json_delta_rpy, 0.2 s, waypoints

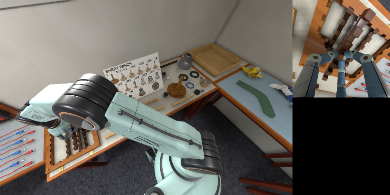R 380 494 91, 0 6 -100, -1 100 6, 17, tips 0 -16 147, 14 9 146, -14 8 147. Base. Camera 34 176 693, 48 -27 -83, -48 -88 0

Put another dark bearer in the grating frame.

{"arm": {"position": {"x": -2.1, "y": 35.5, "z": -30.0}, "rotation": {"roll": 0.4, "pitch": -0.2, "yaw": -1.0}, "grip": 0.01, "thumb": {"thumb_x": 0.0, "thumb_y": 5.6, "thumb_z": -2.6}, "index": {"index_x": -4.7, "index_y": -3.2, "index_z": -2.3}, "middle": {"middle_x": 4.1, "middle_y": -5.8, "middle_z": -3.0}}}
